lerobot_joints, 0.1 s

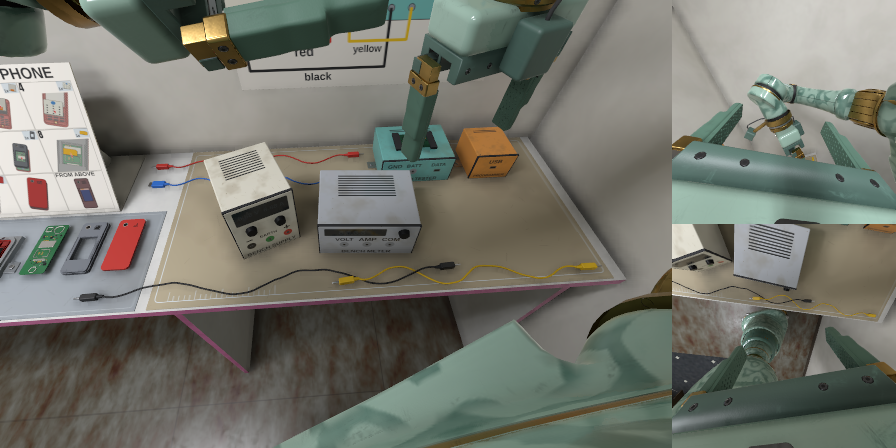R joints 134 65 -97 131 164 -124 111, 318 -262 1170, 0 0 -100, 0 -100 0, 110. L joints 113 26 -90 111 25 28 34, 328 -125 1347, -32 -94 13, -80 19 -57, 110. Torso joints 341. Base. Head -25 54. Camera 132 -31 1368, 54 -25 -81, -42 -91 0
{"right_j1.pos": 134.3, "right_j2.pos": 65.1, "right_j3.pos": -96.8, "right_j4.pos": 131.4, "right_j5.pos": 163.6, "right_j6.pos": -124.3, "right_j7.pos": 111.4, "right_grip.pos": 100, "left_j1.pos": 113.3, "left_j2.pos": 26.4, "left_j3.pos": -90.0, "left_j4.pos": 111.4, "left_j5.pos": 24.6, "left_j6.pos": 28.4, "left_j7.pos": 34.1, "left_grip.pos": 100, "t1.pos": 341.4, "forward.pos": 0.0, "left.pos": 0.0, "turn_left.pos": 0.0, "pan.pos": -25.0, "tilt.pos": 53.7}

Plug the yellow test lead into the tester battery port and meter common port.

{"right_j1.pos": 134.6, "right_j2.pos": 65.1, "right_j3.pos": -97.0, "right_j4.pos": 131.3, "right_j5.pos": 163.7, "right_j6.pos": -124.3, "right_j7.pos": 111.4, "right_grip.pos": 100, "left_j1.pos": 113.2, "left_j2.pos": 26.0, "left_j3.pos": -90.7, "left_j4.pos": 110.7, "left_j5.pos": 3.0, "left_j6.pos": 44.7, "left_j7.pos": 29.5, "left_grip.pos": 100, "t1.pos": 340.4, "forward.pos": 0.0, "left.pos": 0.0, "turn_left.pos": 0.0, "pan.pos": -25.0, "tilt.pos": 53.7}
